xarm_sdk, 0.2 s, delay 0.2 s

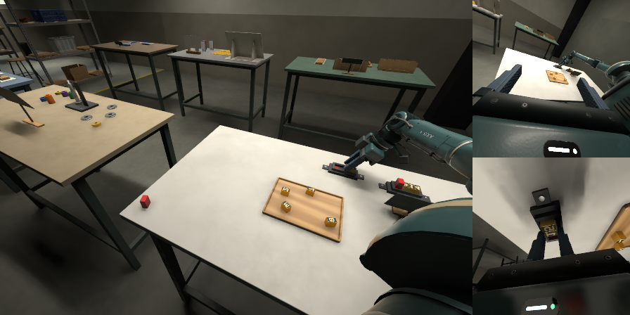R 430 -642 40, 34 26 -91, -62 78 -1, 25. L 369 190 319, 34 -94 -7, -91 -35 21, 110. Base. Head -25 38. Camera 107 -36 504, 71 -34 -61, -43 -90 0
right.set_servo_cartesian([430.1, -642.0, 40.0, -179.5, 25.1, -141.3])
right.set_gripper_position(190)
left.set_servo_cartesian([368.5, 190.2, 318.9, 108.2, -77.2, 2.2])
left.set_gripper_position(850)
base.move(0.0, 0.0, 0.0)
head.move(-25.4, 38.0)

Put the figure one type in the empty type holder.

right.set_servo_cartesian([430.0, -642.7, 40.1, -179.5, 25.1, -141.3])
right.set_gripper_position(306)
left.set_servo_cartesian([368.4, 189.7, 319.1, 108.3, -77.2, 2.1])
base.move(-0.1, 0.0, 0.0)
